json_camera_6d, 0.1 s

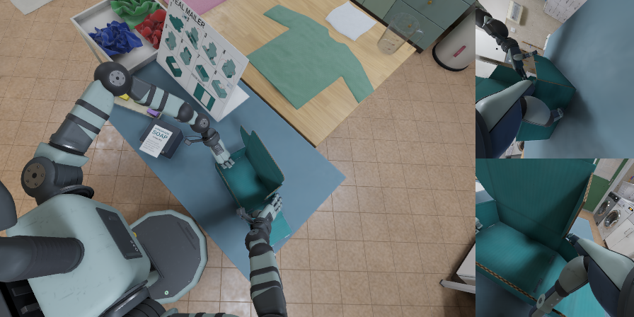R 70 174 897, -36 -6 93, 86 -41 31, 81, tips 6 -25 96, 25 122 80, 3 129 85, -15 121 82. L -49 13 989, 28 30 91, -47 -79 40, 4, tips 13 -35 102, 18 -52 104, 3 -52 104, -10 -53 102. Base. Camera 1814, 6 -33 -94
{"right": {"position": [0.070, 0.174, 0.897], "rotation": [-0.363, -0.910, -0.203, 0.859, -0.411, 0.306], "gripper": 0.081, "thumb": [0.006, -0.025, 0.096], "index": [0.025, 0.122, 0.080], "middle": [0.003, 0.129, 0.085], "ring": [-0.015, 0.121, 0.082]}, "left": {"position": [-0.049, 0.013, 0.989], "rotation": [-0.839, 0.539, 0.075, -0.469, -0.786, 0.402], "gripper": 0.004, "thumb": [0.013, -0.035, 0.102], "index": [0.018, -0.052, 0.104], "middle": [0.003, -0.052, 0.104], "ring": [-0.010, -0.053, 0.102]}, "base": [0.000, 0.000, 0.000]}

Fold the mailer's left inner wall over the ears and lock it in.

{"right": {"position": [0.072, 0.174, 0.900], "rotation": [-0.366, -0.908, -0.202, 0.858, -0.414, 0.305], "gripper": 0.081, "thumb": [-0.001, -0.021, 0.096], "index": [0.022, 0.119, 0.083], "middle": [0.003, 0.129, 0.086], "ring": [-0.014, 0.121, 0.083]}, "left": {"position": [-0.051, 0.018, 1.008], "rotation": [-0.842, 0.534, 0.070, -0.468, -0.790, 0.395], "gripper": 0.000, "thumb": [0.015, -0.046, 0.098], "index": [0.018, -0.046, 0.102], "middle": [0.003, -0.049, 0.103], "ring": [-0.010, -0.050, 0.101]}, "base": [0.000, 0.000, 0.000]}
